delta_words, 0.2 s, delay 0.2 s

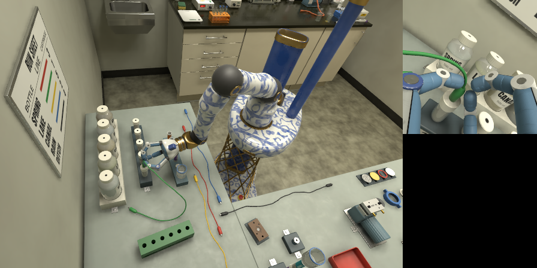R -136 755 508, -87 14 -47, -48 -5 87, 12, tips 0 -18 132, 9 5 130, -12 8 130. Base. Camera 1706, 10 74 66, 99 -13 0

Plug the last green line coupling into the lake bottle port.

R right 21 up 66 near 4 tipaway 15 ccw 4 tipright 1 open 18t500494500i512506502m493503503 B500500500
